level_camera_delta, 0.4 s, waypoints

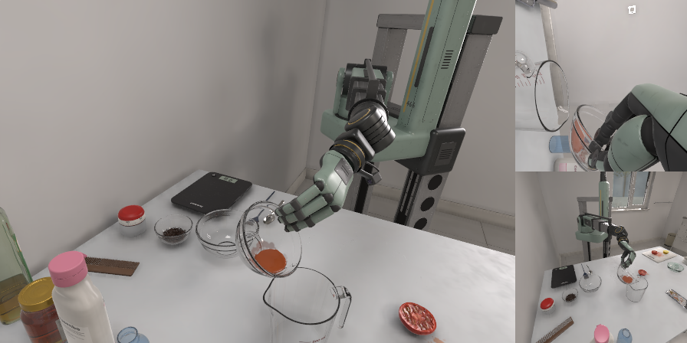R 67 304 423, -76 65 -8, -7 -19 -98, 0, tips 16 41 124, 21 55 125, 3 52 125, -12 55 121. Camera 499, 2 45 89, 100 -4 0

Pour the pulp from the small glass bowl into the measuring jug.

R512502492517500523501t496532482i498475487m502489494r501494497
